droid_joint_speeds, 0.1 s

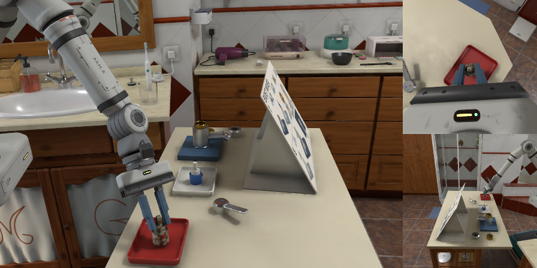R joints 24 39 111 -78 23 -66, 568 -314 61, 22 -51 -83, -92 -40 0, 23. Torso joints 487. Camera 589 -966 533, 11 91 -39, 99 -14 -4

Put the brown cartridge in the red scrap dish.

[0.00, 0.06, 0.01, -0.16, -0.01, 0.18, 0.88, -0.001]
